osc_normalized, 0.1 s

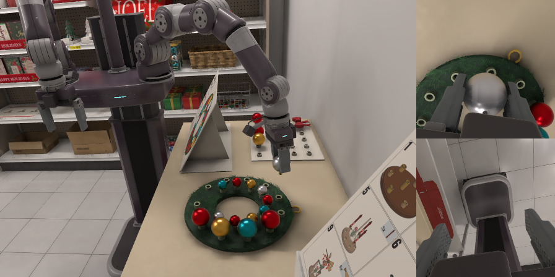R 349 -28 262, 0 0 -100, 0 -100 0, 94. L 376 609 127, 8 10 -99, 97 23 10, 48. Base. Camera 1136 501 616, -88 -12 -46, -9 99 -8

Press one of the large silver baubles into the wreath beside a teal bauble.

[0.000, 0.000, 0.000, 0.000, 0.000, 0.000, -1.00, 0.134, -0.009, -0.008, 0.002, -0.001, -0.066, 0.19, 0.000, 0.000, 0.000]
